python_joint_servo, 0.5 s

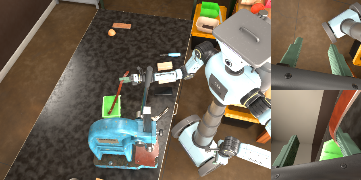R joints -1 14 17 103 -24 -20 -75, 515 -492 175, 90 -44 -1, -18 -34 -92, 69. L joints 127 74 -119 130 -79 83 -172, 335 303 288, 7 -8 -99, -71 -70 1, 51. Torso joints 518. Camera 797 441 1537, -20 -50 -84, -87 48 -8
right.servo_j([-0.016, 0.249, 0.295, 1.790, -0.427, -0.354, -1.313])
right.gripper.move(0.069)
left.servo_j([2.221, 1.289, -2.086, 2.266, -1.372, 1.443, -3.000])
left.gripper.move(0.051)
torso.move(0.518)

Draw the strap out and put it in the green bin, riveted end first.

right.servo_j([-0.041, 0.273, 0.286, 1.867, -0.400, -0.416, -1.317])
left.servo_j([2.222, 1.290, -2.085, 2.267, -1.371, 1.444, -3.000])
